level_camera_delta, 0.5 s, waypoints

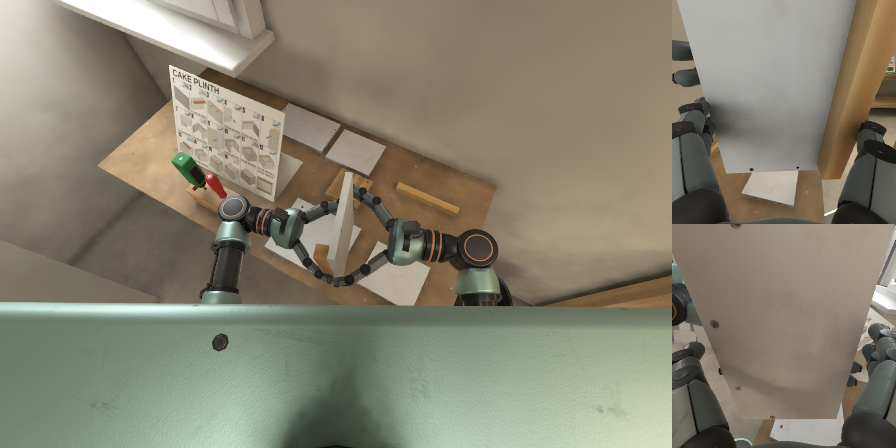R 14 493 211, -98 6 18, 17 -10 98, 126, tips 0 -93 133, 12 92 135, -12 92 135. L 8 542 216, 96 -5 -28, -27 11 -96, 126, tips 0 82 140, 12 -82 142, -12 -82 142. Base. Camera 830, 0 91 42, 100 0 0

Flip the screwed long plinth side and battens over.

R536498493t500500500i500500501m500500500 L500499500500500500500t500455510i500547509m500542510 B500500500
